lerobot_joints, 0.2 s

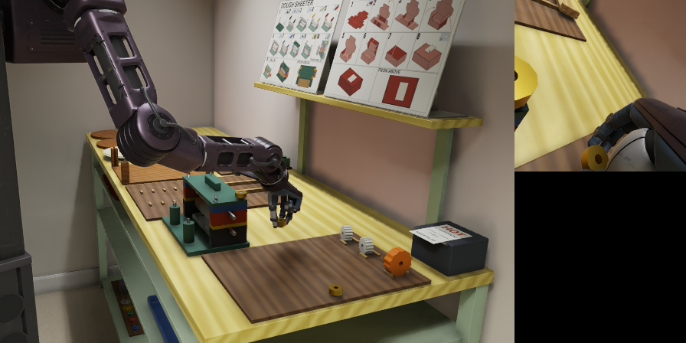R joints -3 33 -1 83 44 -45 -18, 433 -333 78, 0 0 -100, 98 18 0, 21, tips 13 21 104, 20 53 105, 5 55 105, -8 33 51, -18 33 46. Torso joints 931. Base. Camera -362 -1057 486, 68 69 -26, 72 -70 3
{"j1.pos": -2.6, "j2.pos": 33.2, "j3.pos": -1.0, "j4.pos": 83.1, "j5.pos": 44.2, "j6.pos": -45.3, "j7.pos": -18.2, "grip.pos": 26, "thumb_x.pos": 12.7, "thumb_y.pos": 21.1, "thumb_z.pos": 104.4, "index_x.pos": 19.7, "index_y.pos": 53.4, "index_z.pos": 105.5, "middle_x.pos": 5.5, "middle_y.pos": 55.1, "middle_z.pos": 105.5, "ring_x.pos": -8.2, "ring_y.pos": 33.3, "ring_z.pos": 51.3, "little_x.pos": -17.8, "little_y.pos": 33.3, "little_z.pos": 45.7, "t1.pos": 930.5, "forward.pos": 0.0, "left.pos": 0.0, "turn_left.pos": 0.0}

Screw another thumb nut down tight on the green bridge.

{"j1.pos": -9.2, "j2.pos": 36.1, "j3.pos": 2.1, "j4.pos": 98.7, "j5.pos": 43.7, "j6.pos": -53.0, "j7.pos": -13.4, "grip.pos": 7, "thumb_x.pos": 13.8, "thumb_y.pos": 35.2, "thumb_z.pos": 101.3, "index_x.pos": 18.5, "index_y.pos": 47.7, "index_z.pos": 103.6, "middle_x.pos": 4.5, "middle_y.pos": 47.1, "middle_z.pos": 102.4, "ring_x.pos": -8.2, "ring_y.pos": 33.3, "ring_z.pos": 49.9, "little_x.pos": -17.8, "little_y.pos": 34.3, "little_z.pos": 43.7, "t1.pos": 930.4, "forward.pos": 0.0, "left.pos": 0.1, "turn_left.pos": 0.0}
